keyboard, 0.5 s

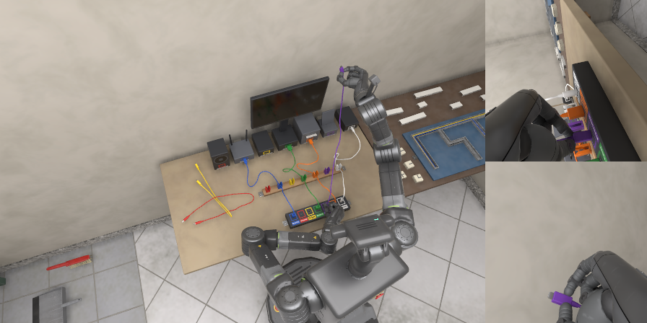R 323 871 842, -70 19 69, 71 9 69, 3, tips 16 34 106, 18 58 108, 6 45 63, -10 43 56, -22 42 51. L 337 1396 528, -31 48 82, -91 10 -40, 0, tips 12 -42 124, 16 -57 126, 7 -45 63, -10 -42 56, -22 -42 51. Base. Camera 1461, -3 88 48, 100 4 0

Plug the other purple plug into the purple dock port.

R> x2 L> d1 r34 w5 i1 z15 thumb -1 29 5 index -4 -27 6 middle 0 1 6 ring 0 2 7 little 0 1 5
